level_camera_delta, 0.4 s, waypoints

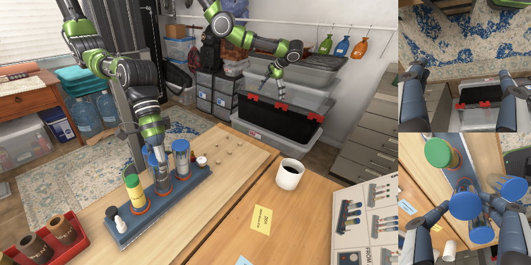R -118 367 370, 0 100 0, -44 0 90, 50, tips 0 -34 145, 12 34 146, -12 34 147. L 388 413 941, 0 100 0, -55 0 84, 126, tips 0 75 145, 12 -74 147, -12 -74 147. Base. Camera 1383, 0 59 81, 100 1 0

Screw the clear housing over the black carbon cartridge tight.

R499501499500600501482t500529490i500476494m500476494 L500500499 B500500500
